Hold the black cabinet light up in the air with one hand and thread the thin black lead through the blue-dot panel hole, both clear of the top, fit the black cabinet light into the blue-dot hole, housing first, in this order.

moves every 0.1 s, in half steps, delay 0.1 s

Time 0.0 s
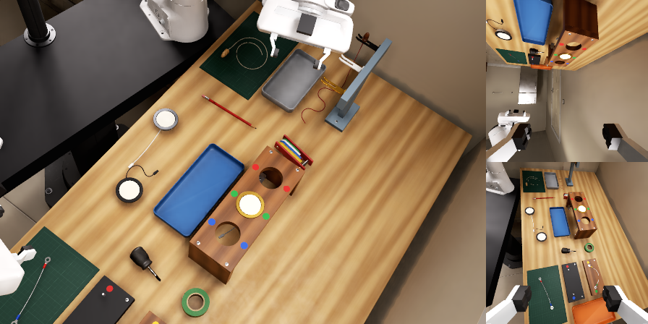C563 R437701316561569540567483427080e355654403 L555723422479552417597500475080e482655535

hold
R503514508500500502500 L500500496497508490500
R510534523502500504500 L499498492492520473500
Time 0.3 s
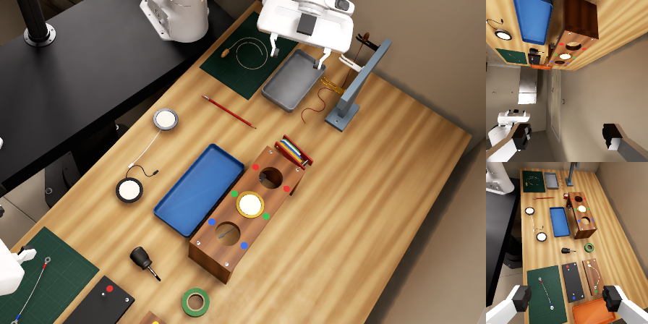C563 R437702316560569540567483427080e355654403 L555723422479551417597498474080e482655535

R517556539505500506500 L497496488486532453500
R520572550505500508500 L497494484479544432500
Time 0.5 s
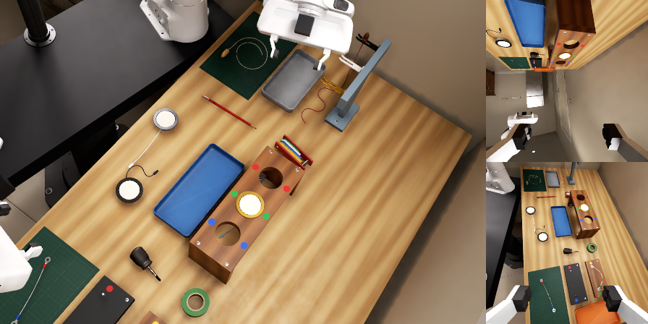C563 R438706319559570541567486427080e355654404 L555723420478551417592484465080e482655535

R522582556505500508500 L498494480476552424500
R523584558505498508500 L498494476474552424500
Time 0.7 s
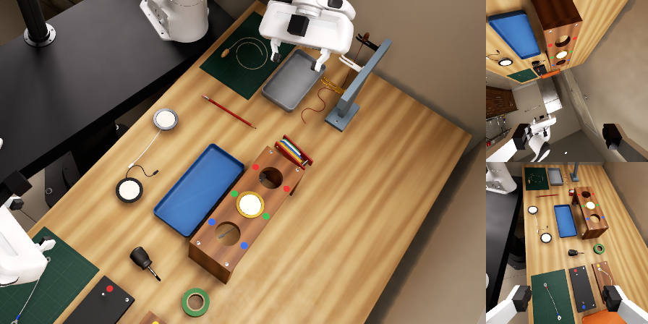C563 R440713323557570542567489427080e355654406 L555723419477550417581463455080e484655534

R523584558503498510500 L496492474472552423500
R521584558503498510500 L494490471470552423500
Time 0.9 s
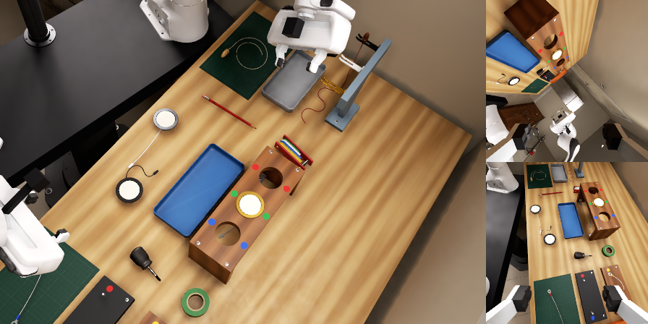C563 R444725331554571544568493427080e355654407 L554722415474548417548431445080e486654533

R521582558503500510500 L494490469468550425500
R524584556501502510500 L495490467468548425500
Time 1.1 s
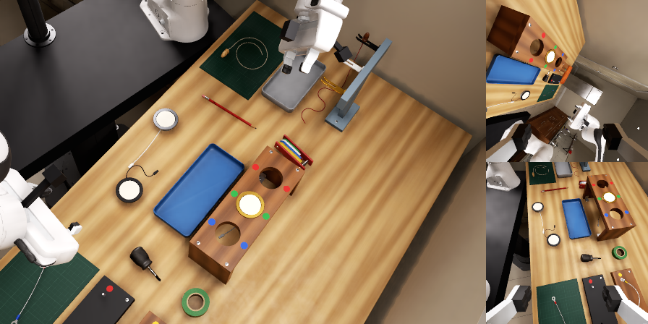C563 R446732336552573545569496428080e356654407 L554721413472547416522418447080e488654532

R524584556497506510500 L496492470466546425500
R524584556495510508500 L496490472466546425500
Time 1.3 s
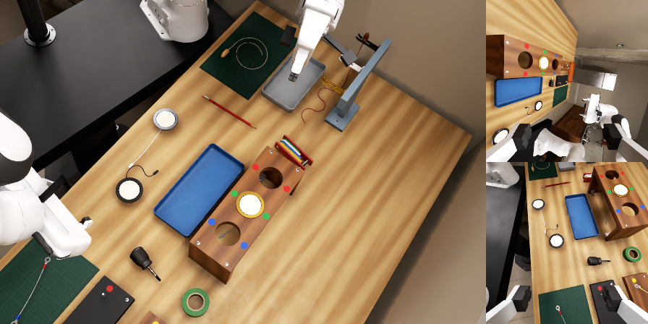C563 R449744344549575545568500427080e357654406 L553719409468544416478411461080e490654530

R524582556496514506500 L494490471466546423500
R524584556494514505500 L496492472464544423500
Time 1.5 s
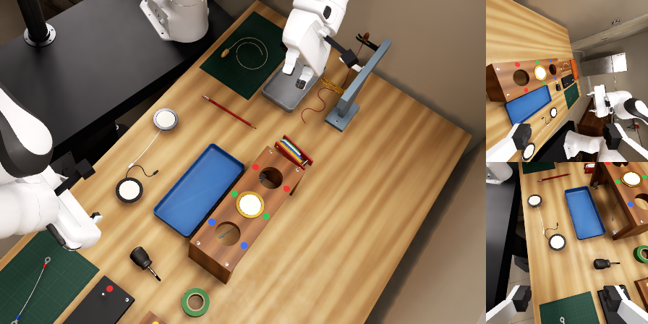C563 R452753351548577542565501424080e358654406 L552718405466543416446418480080e492654528

R524584554491512507500 L498494476462542425500
R526584554491512507500 L498494478462542423500
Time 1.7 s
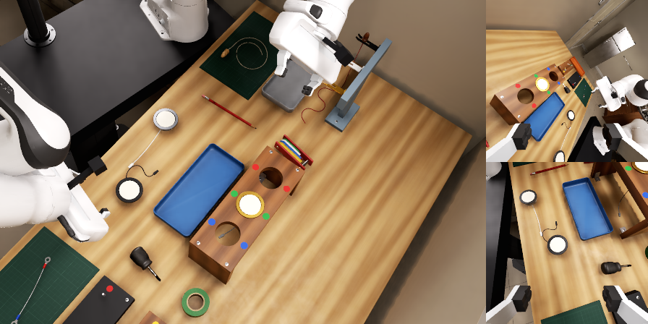C563 R455763357548579538561501421080e360654405 L552718402464541416422437503080e494653525

R526584552491502509500 L495492482460540421500
R526586550491488511500 L497496486460540421500
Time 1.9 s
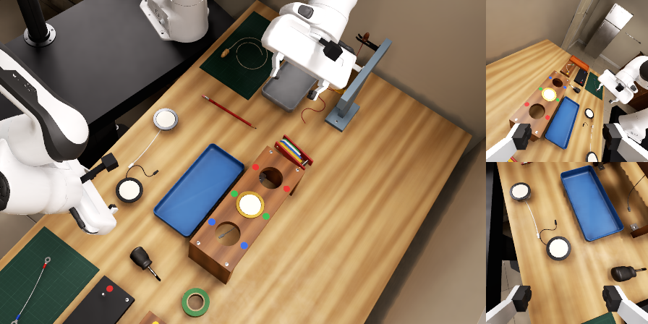C563 R457770361548581534558500419080e365653403 L552717401463540416412458519080e495653524

R527576542491482509500 L501498488467534431500
R520558532493484507500 L499496490474524448500
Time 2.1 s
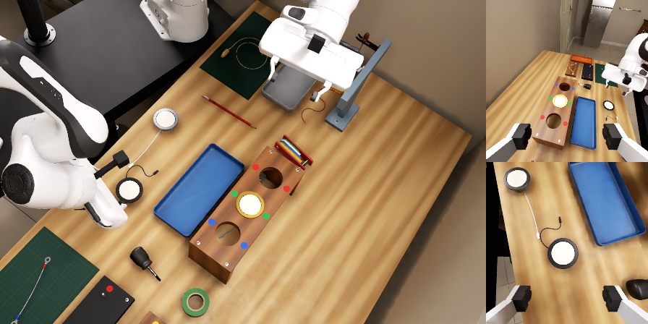C563 R460782368541585534563500422080e373654397 L551716398461538416409499541080e496653523

R511534519496490504500 L496498496484514471500
R505512508 L500500500495506490500
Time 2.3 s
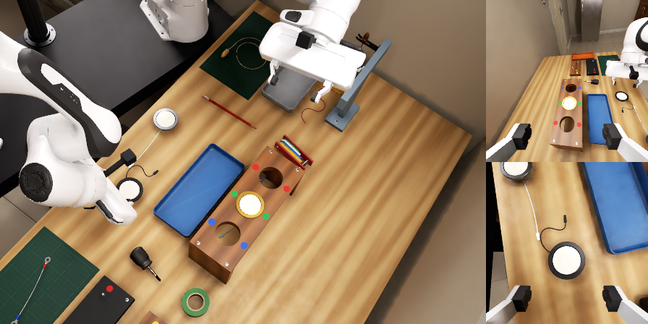C563 R462787371537586534567500426080e380655393 L551716397461537416414518548080e497653522

hold
hold
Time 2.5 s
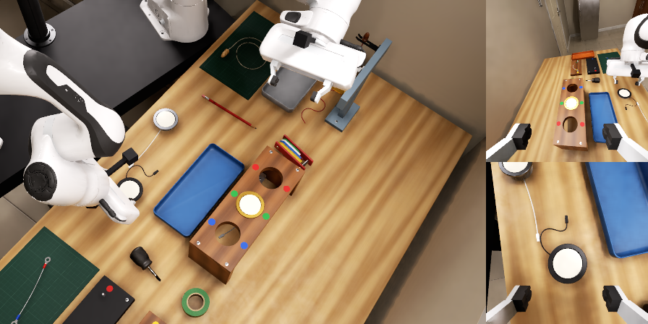C563 R463788371537587534568500426080e382656392 L551716397461538416416521549080e497653522

R502502500
R508518505
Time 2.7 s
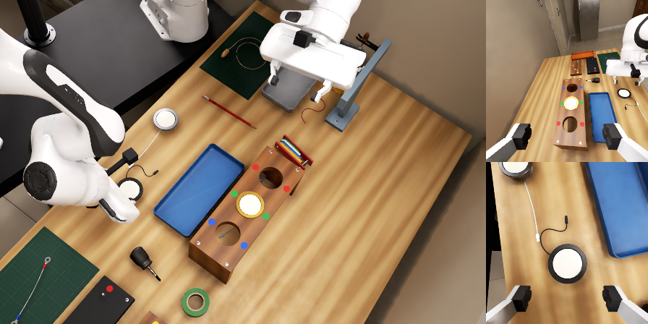C563 R463788371537587534568500426080e382656392 L551716398461537416415521549080e497653522

R515532513
R519536516
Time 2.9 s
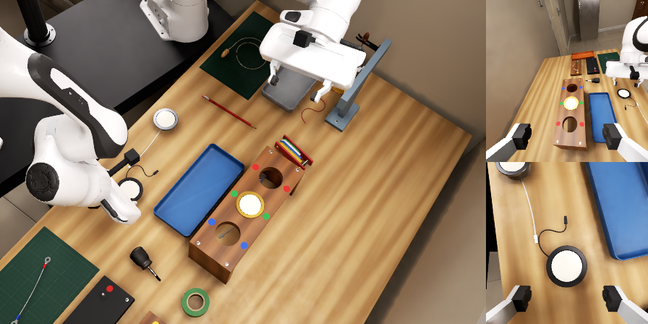C563 R464790372537587534568500426080e384656391 L551716398461537416415520549080e497653522

R517534515
R513530513
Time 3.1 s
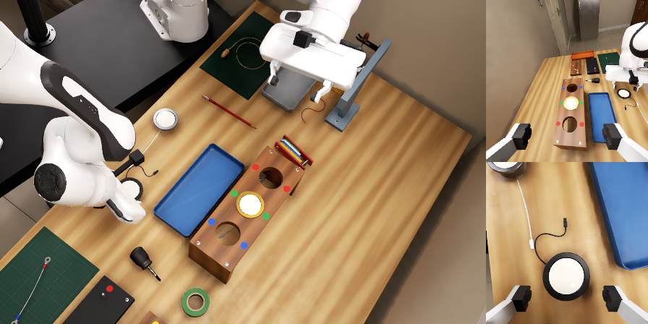C563 R466794374537587534567500426080e389658388 L551716397461537416415520549080e497653522

R511524511
R506514504
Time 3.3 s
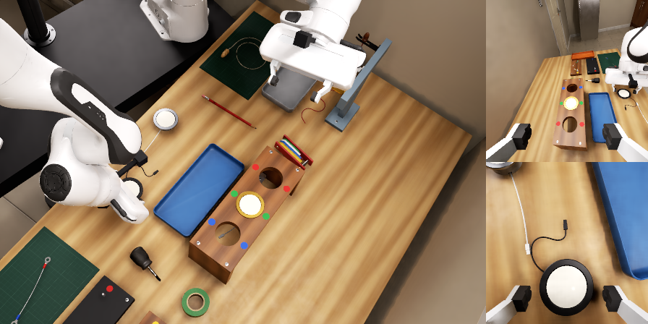C563 R467797375537587534568500426080e393660386 L551716397461537416415520549080e497653522

hold
hold
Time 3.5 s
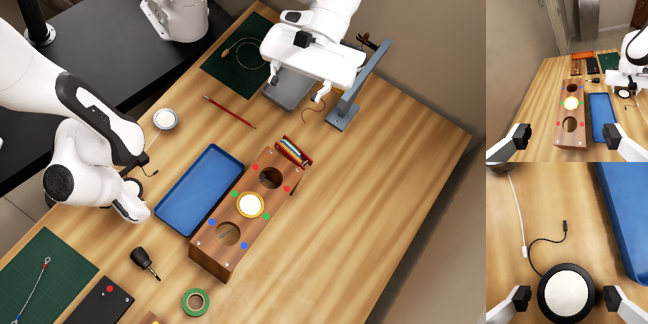C563 R468799376537587534568500426080e395661385 L551716397461537416415520549080e497653522

R500500500500500502460
R500500500500500502460
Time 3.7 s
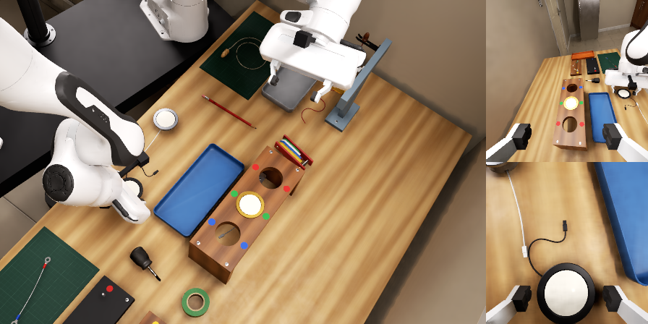C563 R468799376537587534567500426080e395661385 L551716398461537416415520549080e497653522

R500500502500500500460
R500500500500500500460
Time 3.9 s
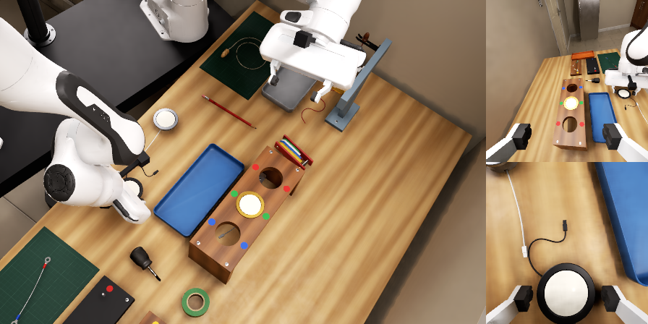C563 R468799376536587534567500426066e395661385 L551716398460537416415520549080e497653522

R500500500500500500490
R500500500500500500490
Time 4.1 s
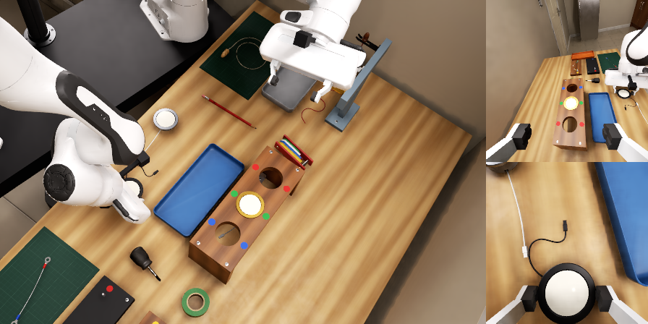C563 R468799376536587534567500426064e395661385 L551716397460537416415520549080e497653522

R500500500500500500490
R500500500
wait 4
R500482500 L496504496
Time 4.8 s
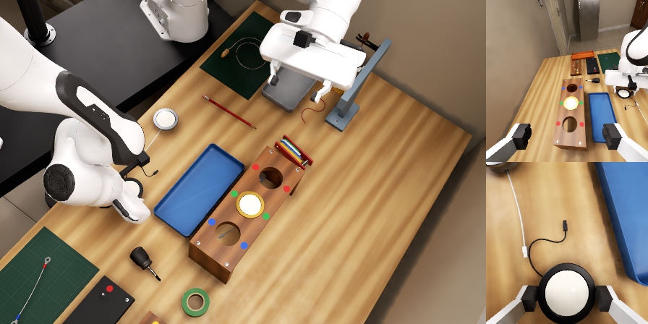C563 R468799376536587534567500426064e395661385 L551716398460537416415520549080e497653522

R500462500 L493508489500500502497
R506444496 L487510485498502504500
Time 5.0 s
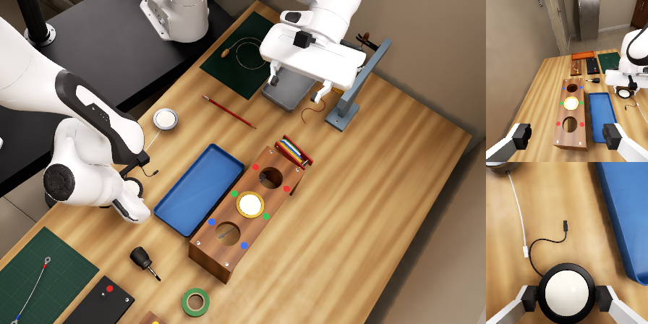C563 R468798376536587534567501426063e393660386 L551716397461537416415520549080e497653522

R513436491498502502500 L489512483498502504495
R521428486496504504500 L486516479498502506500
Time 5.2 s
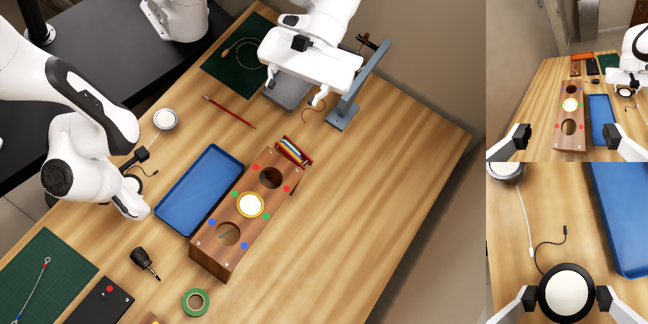C563 R468791375537587534567500426064e388658389 L550717395459536416415519549080e498653520

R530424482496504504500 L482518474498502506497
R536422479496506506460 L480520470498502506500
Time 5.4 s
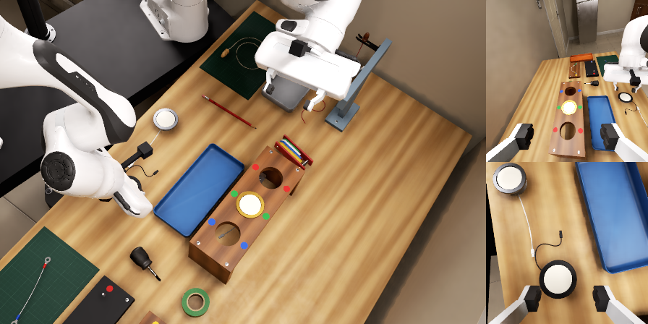C563 R470783374536588532566500425054e383656393 L548719393458535416415518550075e499654518

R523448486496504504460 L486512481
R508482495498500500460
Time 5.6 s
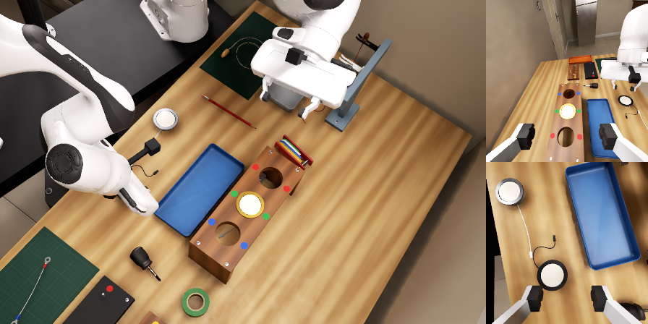C563 R474775372534589529564501423054e378655396 L546721390457533416415517551072e500654515

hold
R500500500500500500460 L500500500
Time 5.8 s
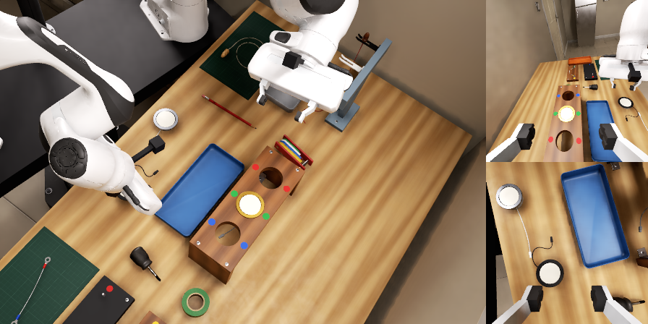C563 R475772371534590528564500423054e377655396 L545722389456533416415516551072e500654515

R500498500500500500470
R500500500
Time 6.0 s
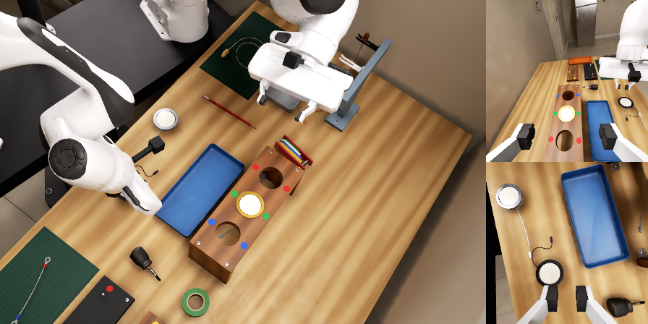C563 R475772371534590528564500423014e377655396 L545722389456533416415516551072e500654515

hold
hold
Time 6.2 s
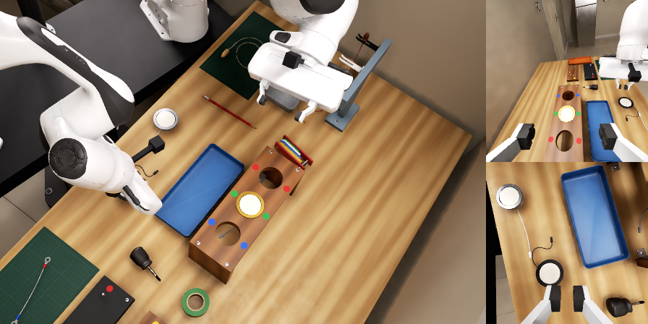C563 R475772371534590529564500423014e377655396 L545722389456533416415516551072e500654515

R492510501500500500540
R486522503502498498540
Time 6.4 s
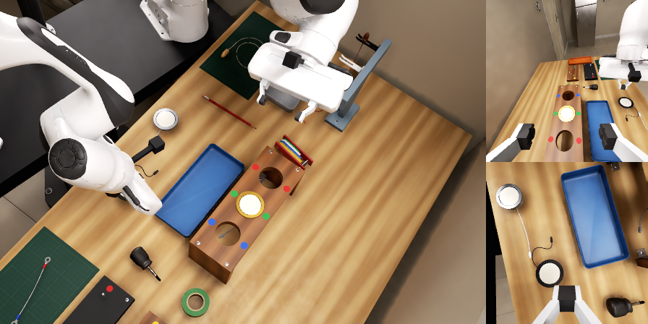C563 R475772371534590529564500423000e377655396 L545722389456533416415516551072e500654515

R480530504502498498540
R478534504502498498540
